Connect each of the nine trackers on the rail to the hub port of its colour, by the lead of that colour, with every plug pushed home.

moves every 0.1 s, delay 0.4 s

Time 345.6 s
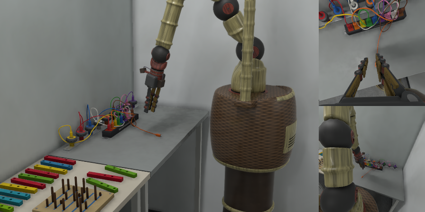C517 R491652747481597513557500582026e544487739

R508517501491504489500
R508526501490504489500
R508537501490504490500
R506536501493503493500
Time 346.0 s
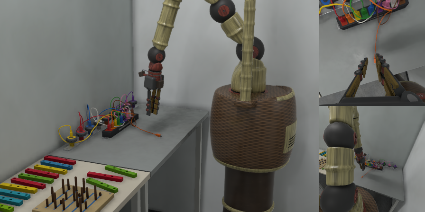C517 R494656747492599506561500580026e540490742

R504526501
R502512500
R502504500
hold
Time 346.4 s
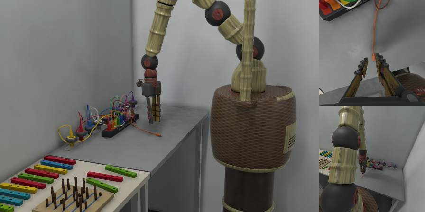C517 R496668748508599493565500576026e529501749

hold
hold
hold
R504503500499498499500
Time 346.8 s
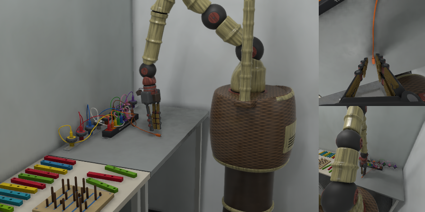C517 R497675748511599490566500575026e523507751

R506508501498497498500
R505512501498498498500
R503512501499498499500
R502510501
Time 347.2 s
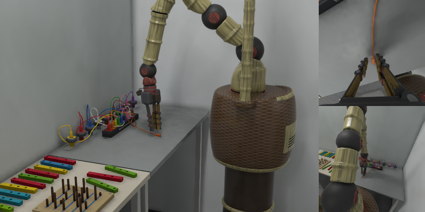C517 R497676748511599490566500575026e523507751

R502506500500500500500
hold
R502501500
R502501500500500500474
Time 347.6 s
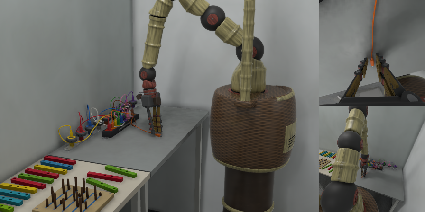C517 R498681748514598489563500577026e520512753

hold
R502501500499500500500
hold
hold
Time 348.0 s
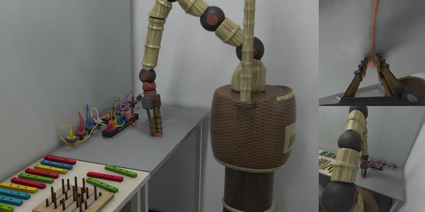C517 R498682748514598489563500578026e519513753

hold
hold
hold
hold
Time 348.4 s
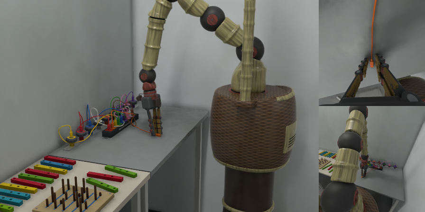C517 R499682749514598489563499577024e519513753

hold
hold
hold
R501490500
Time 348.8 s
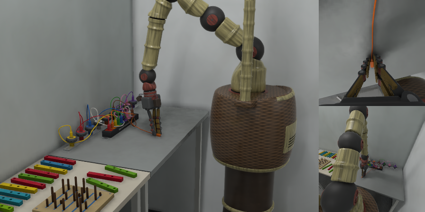C517 R499682749514598489563499577011e519513753

R500478500
R498461502502500503500
R495450505505499506500
R489447509510498511500
R483452513513498515500
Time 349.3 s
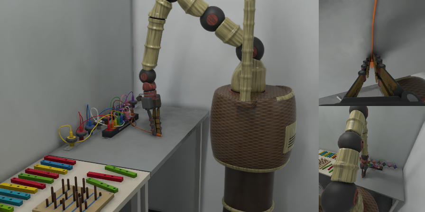C517 R499681748514598489563500578011e519512753

R482466511512498515500
R485479509510498512500
R487487509508498509500
R488488508507499509500
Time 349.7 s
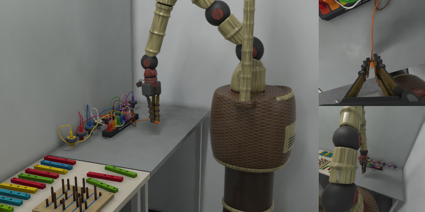C517 R496663751505600496562500578011e533497749

R489489508506499509500
R490491507506499508500
R490492508506499508500
R489494508506499508500
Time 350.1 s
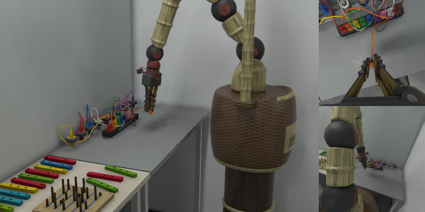C517 R489653755487599510560500580011e542489745

R489495508506499508500
R489495508505499508500
R488495509505499508500
R488495510506499508500
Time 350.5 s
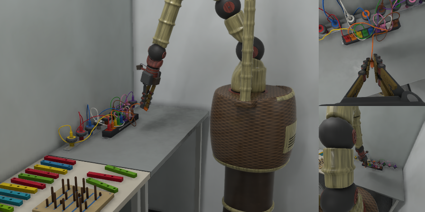C517 R484650757477596517559500581011e545488743

R485497511507499510500
R481497513509499513500
R475497518511498516500
R468498523514497520500
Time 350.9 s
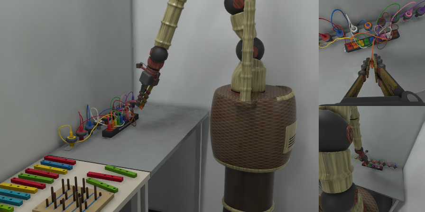C517 R479649761466591524557500582011e548491743

R462499527516497524500
R458500529516497526500
R455502529515497526500
R454506530514497523500
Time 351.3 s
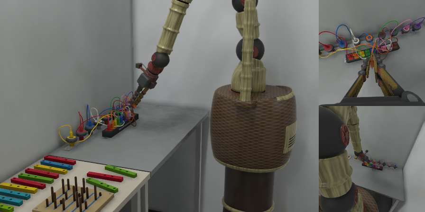C517 R470648767449579534556499583011e550498742

R458516526510498517500
R465526520506499509500
R478528512503499504500
R491522506
